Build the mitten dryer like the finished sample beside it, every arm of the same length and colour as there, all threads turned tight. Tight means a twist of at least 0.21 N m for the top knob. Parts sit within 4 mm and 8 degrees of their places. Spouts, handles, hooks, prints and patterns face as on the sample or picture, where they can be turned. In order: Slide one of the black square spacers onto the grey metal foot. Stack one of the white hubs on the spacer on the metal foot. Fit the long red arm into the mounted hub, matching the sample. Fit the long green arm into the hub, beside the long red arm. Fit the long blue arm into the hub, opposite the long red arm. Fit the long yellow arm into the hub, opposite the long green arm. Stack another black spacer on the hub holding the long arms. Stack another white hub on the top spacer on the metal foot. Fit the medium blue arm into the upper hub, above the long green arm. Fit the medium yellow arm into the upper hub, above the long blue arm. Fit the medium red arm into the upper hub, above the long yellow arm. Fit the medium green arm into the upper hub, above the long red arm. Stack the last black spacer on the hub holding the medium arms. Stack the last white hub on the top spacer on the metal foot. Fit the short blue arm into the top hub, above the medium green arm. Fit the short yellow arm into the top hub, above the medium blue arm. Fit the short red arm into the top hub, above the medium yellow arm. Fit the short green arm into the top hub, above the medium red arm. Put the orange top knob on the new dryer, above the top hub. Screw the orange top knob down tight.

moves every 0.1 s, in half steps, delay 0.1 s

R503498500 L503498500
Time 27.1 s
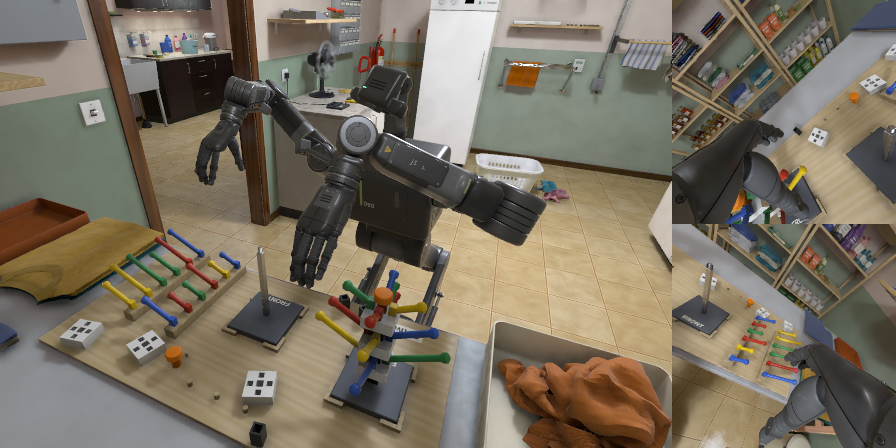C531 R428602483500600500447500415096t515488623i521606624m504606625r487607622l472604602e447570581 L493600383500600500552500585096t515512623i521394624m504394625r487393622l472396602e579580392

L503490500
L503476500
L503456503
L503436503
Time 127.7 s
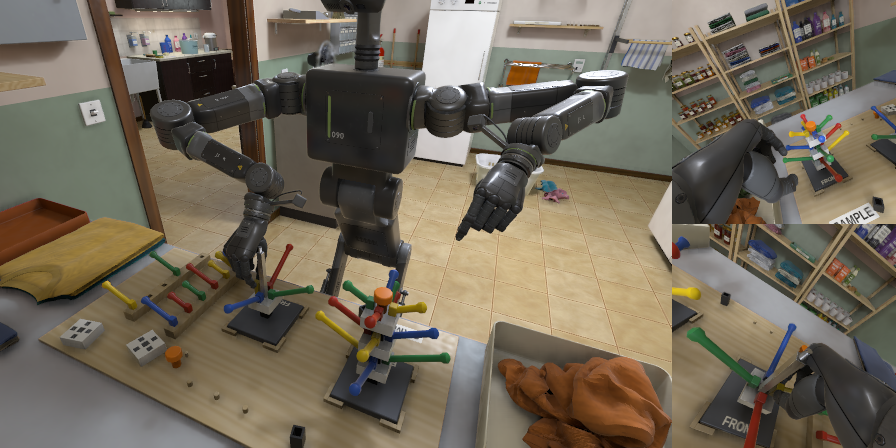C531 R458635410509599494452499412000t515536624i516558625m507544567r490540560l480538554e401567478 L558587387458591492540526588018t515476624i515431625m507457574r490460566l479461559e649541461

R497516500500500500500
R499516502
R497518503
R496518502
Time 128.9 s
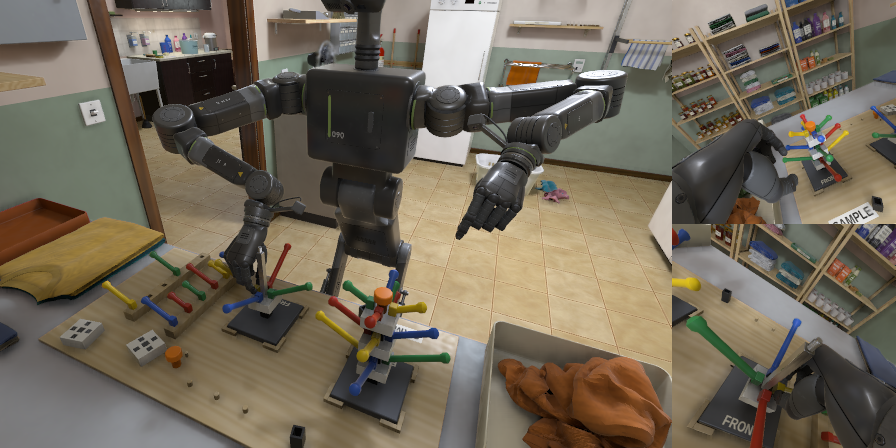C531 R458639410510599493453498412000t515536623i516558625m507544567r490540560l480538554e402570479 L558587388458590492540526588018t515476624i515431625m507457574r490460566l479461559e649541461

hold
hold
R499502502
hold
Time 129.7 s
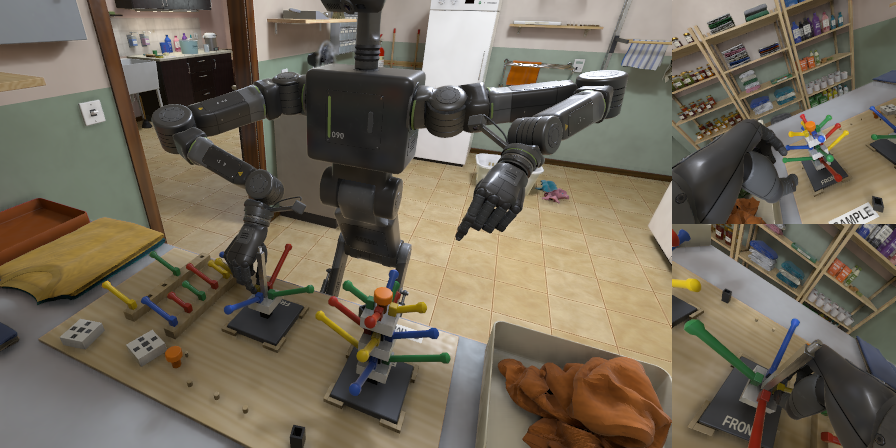C531 R458639410509599493453498412000t515536623i516558625m507544567r490540560l480538554e402570479 L558588388458591493542526587018t515477624i515430625m507457574r490460566l479461559e649541461

Rt500499500l501501500 L487522513504544498500e499534473
Rt500498500i500501500l501500500 L483526514503556500500
Rt500498500i499502500 L479530519504566498500
R499498502t500495500i499505500m500500501r500500501l500500501 L475536524503576497500
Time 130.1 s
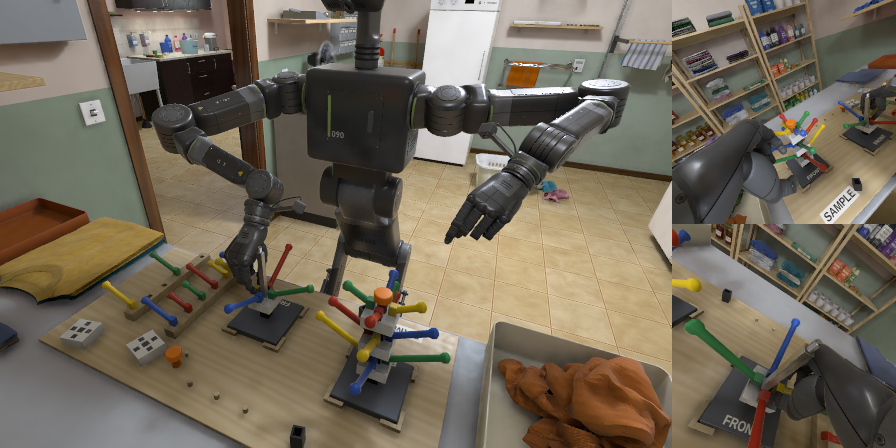C531 R458639410510599493453498412004t514533624i516560626m507544567r490540559l479539554e402570479 L556592391459591507565523572021t515478624i515428625m507457574r490460566l479461559e649546456

R496494502t500493500i499508499m500500502r500500503l500500502 L473536527503582497500
R493486502t501494500m500501503r500500504 L473538527504582495500
R492478504i500503500m500500502r500500504l500500502 L473538527502582494500
R486466507m500500502r499501503l500500502 L471540528502582494500
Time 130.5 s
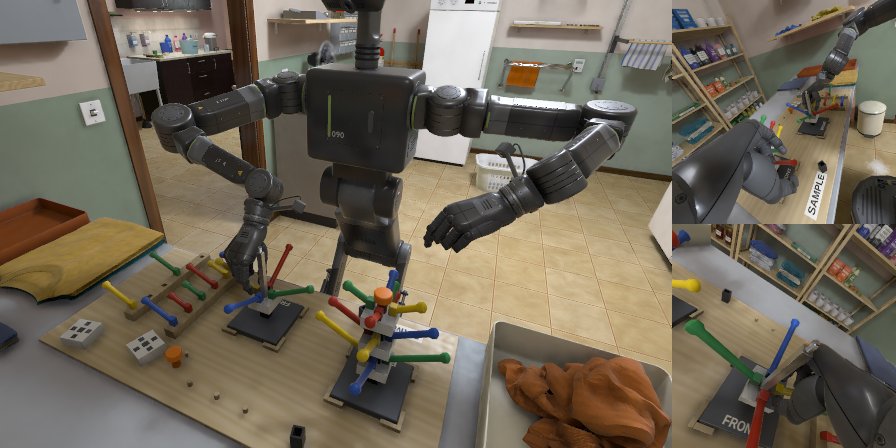C531 R458638410510599493453498412013t514527624i515567625m507544569r491540562l479538556e401569479 L552600396472591530594520527021t515478624i515428625m507457574r490460566l479461559e643555439

R479456513498500499500t500500501m499500502r500500502 L473540530501582493500
R467448522496498499500r500500502l500500502 L472540531499582494500
R452444533494498498500m500500502e461462563 L472540534499582494500
R440440544491498498500m500500502 L472538534498582493500
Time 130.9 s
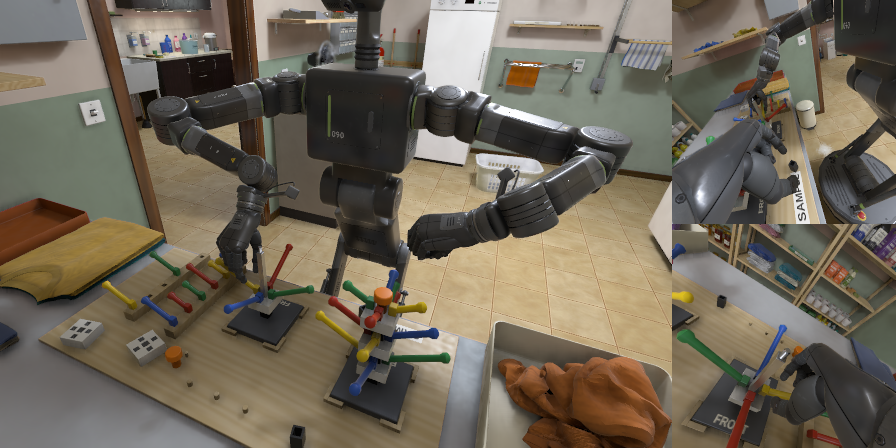C531 R453630412510599492453498412015t515526624i515568625m506545571r490540565l479538558e397565485 L547609402497591540594517470021t515478624i515428625m507457574r490460566l479461559e629565421

R431440555490498497500l500501501 L474538535496582492500e409524435
R426438558487496497500m500500501 L474536535495580493500e405514442
R422440560487496497500m500499501 L475538536497582495500e403518451
R422442560487496497500 L475540536497582495500e404524459
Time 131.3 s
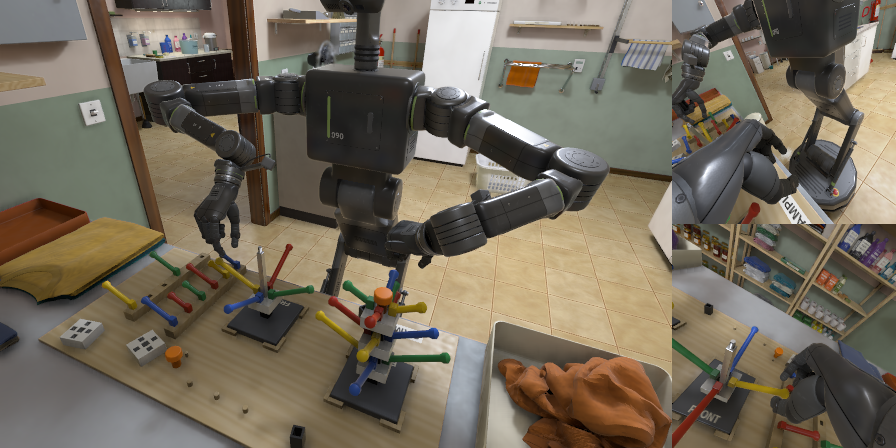C531 R440617421512598485455492411015t515526625i515568625m506544573r490540566l478539559e389558506 L543617408523592533563512423021t515478624i515428625m507457574r490460566l479461559e611571407

R423440558487496494500 L476540535495582496500e403522467
R425440560487496494500m500500501 L473540532494582498500e402502468
R429438561485496496500 L470538527493582499500e392472468
R435442566487498497500 L467538514493580499500e384452471
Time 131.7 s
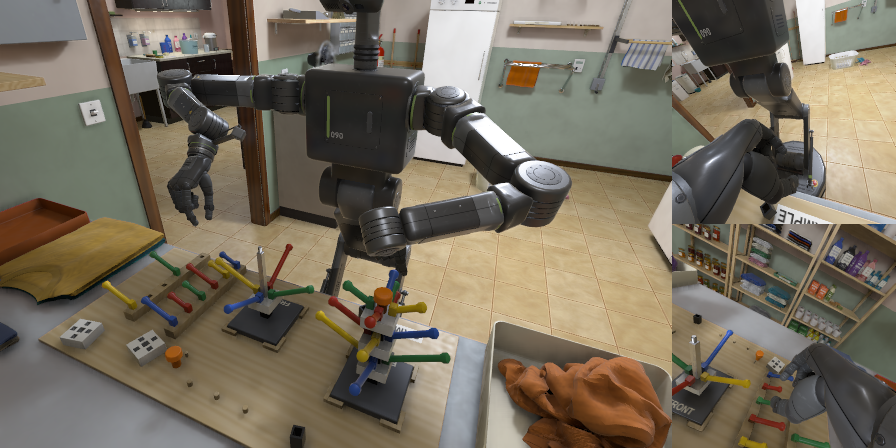C531 R424605433516596476457485411014t515526625i515568625m506543574r490540566l478539560e388555535 L538626414539591512509509401021t515478624i515428625m507457574r490460566l479461559e591574400

R443440572487498497500 L462538502493580499500e376444481
R456446575488496495500 L457540493494580501500e371446492
R469452573490496497500 L456540487495580503500e385466504
R479462560491496498500 L459542484495576503500e407494512
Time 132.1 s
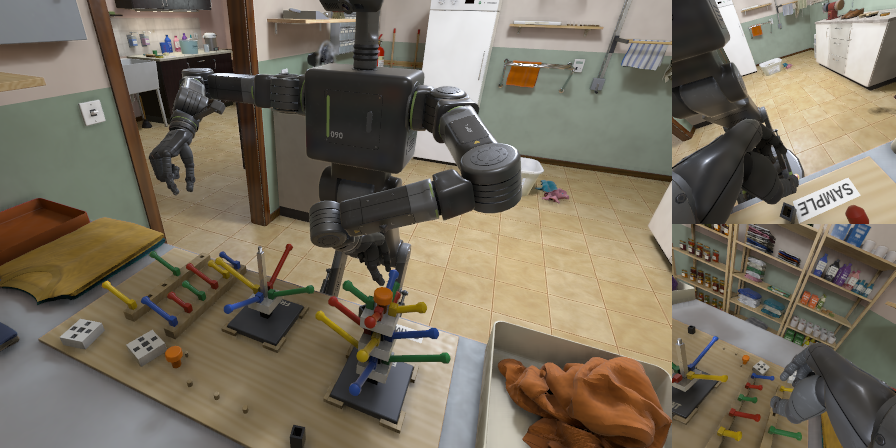C531 R412594447519593467458478412014t515526625i515568625m506543574r490540566l478539560e396557561 L529634414538591484453504412021t515478624i515428625m507457574r490460566l479461559e566564395

R488472542 L465544486495568503500e429512514
R495484522498498499500 L473542488497554503500
R499492507 L482540490499536502500
L489534494499520502500
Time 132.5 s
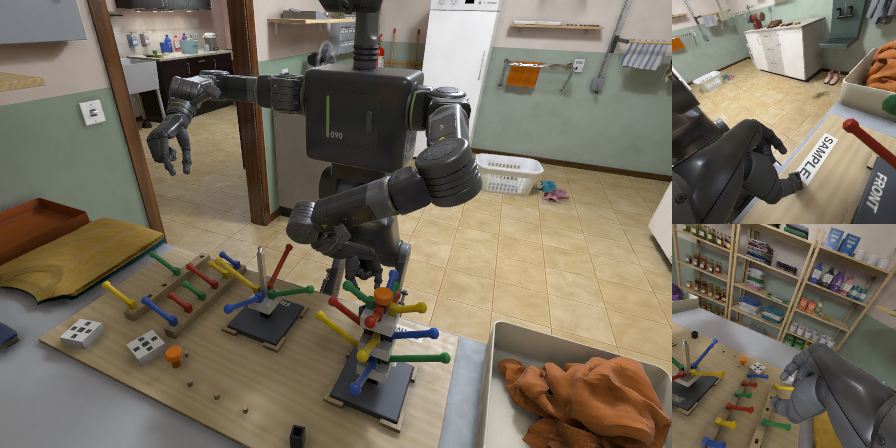C531 R408588457521591464459474412014t515526625i515568625m506543574r490540566l478539560e404559573 L521643411524591466417501444021t515478624i515428625m507457574r490460566l479461559e550565398

L497526497
L501512498499502502500
L503504500
hold
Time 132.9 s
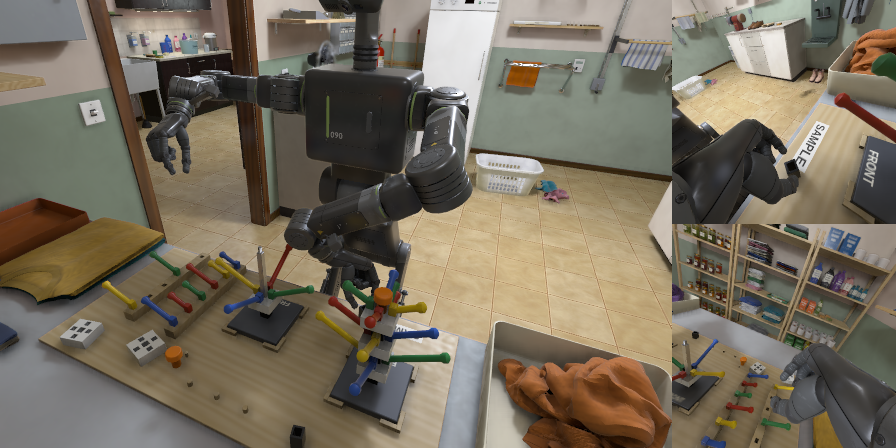C531 R408588457521591464459474412014t515526625i515568625m506543574r490540566l478539560e404559573 L519649410521591463412500452021t515478624i515428625m507457574r490460566l479461559e548568399

L502500501
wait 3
R504498498 L503498500
R507498498 L506498499
hold
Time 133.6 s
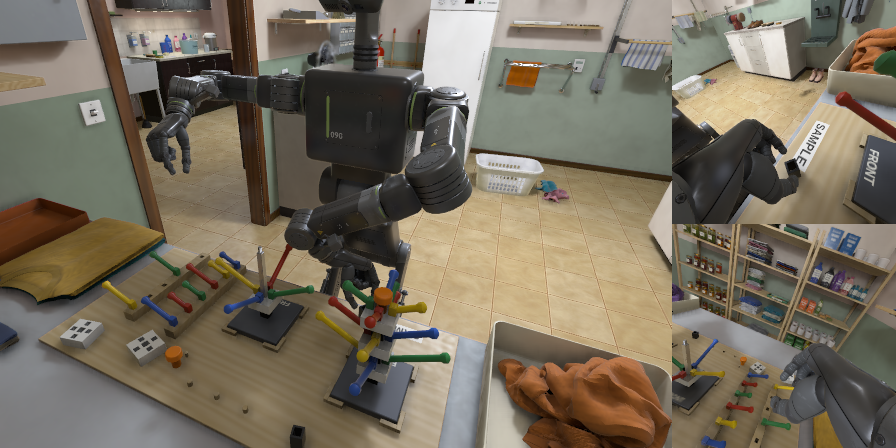C531 R408588457521591464459475412014t515526625i515568625m506543574r490540566l478539560e404559573 L519649410520591463412500452021t515478624i515428625m507457574r490460566l479461559e548568399

L503500500
hold
hold
L501502498t500499500
L503508497t500495500i500504500
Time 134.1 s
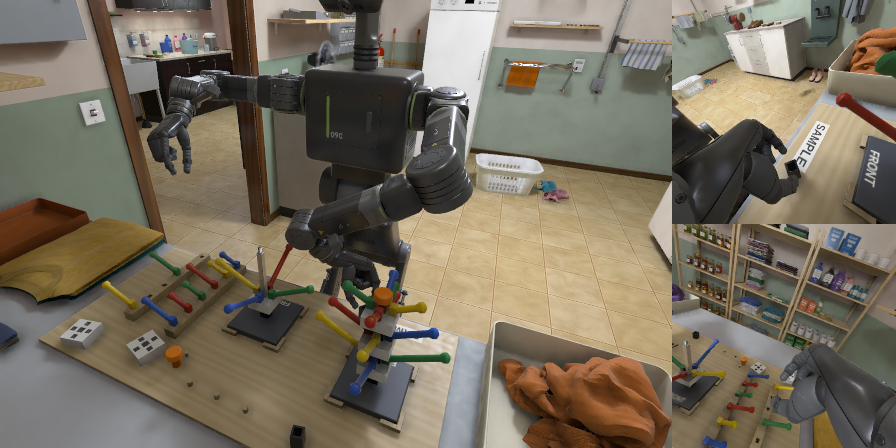C531 R408588456521591464459475412014t515526625i515568625m506543574r490540566l478539560e404559573 L520649410520591463412500452021t515478624i515428625m507457574r490460566l479461559e548568399

L503516497
L503520497i500504500
L503518497t500497500i500504500
L503512497i500504500
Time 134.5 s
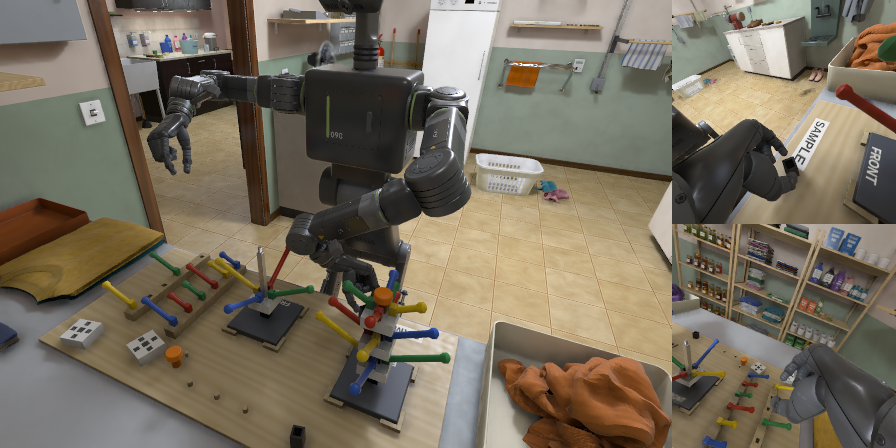C531 R408588456521591464459475412014t515526625i515568625m506543574r490540566l478539560e404559573 L520652409520591463412500452014t515474624i515431625m507457574r490460566l479461559e548570399

Lt500497500i500504500
Lt500497500i500504500
L503500500t500497500i500504500
Lt500497500i500504500
Lt500501500i500501500
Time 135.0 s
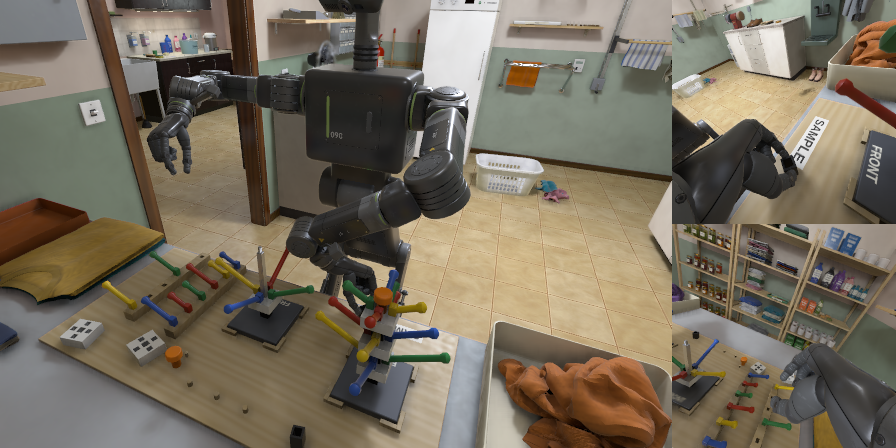C531 R408588457521591464459475412014t515526625i515568625m506543574r490540566l478539560e404559573 L520654409520591463412500452009t515470624i515436625m507457574r490460566l479461559e547571399

Lt501486496i502514495m500500499r500499499l500500499
Lt503471489i505528488m500500497r500500497l501500497
Lt504462482i507535481
Lm500500497r500500497
Lt505463482i507535481m500500497r500500497l501500497
Lm500500497
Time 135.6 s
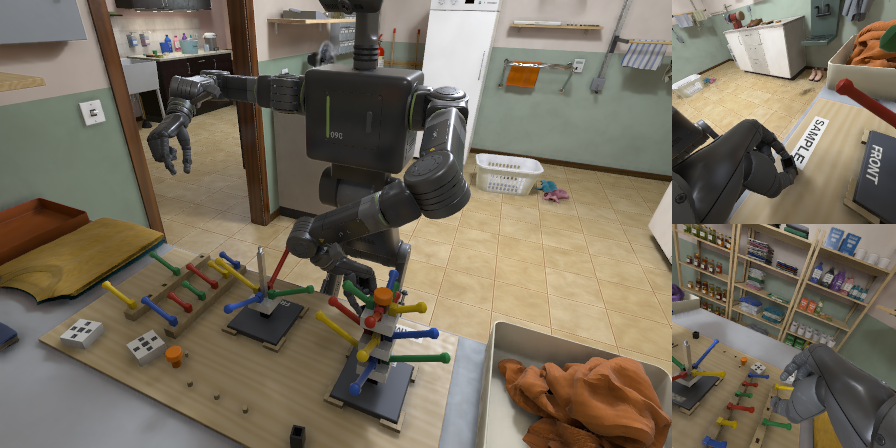C531 R408588456521591464459475412014t515526625i515568625m506543574r490540566l478539560e404559573 L520654409520591463412500452005t515468624i516439625m507457571r491460563l479461557e548571399

Lm500500497r500500497
Lm500500497r500500497l500500498
hold
Lm500500497r499499498l500499498
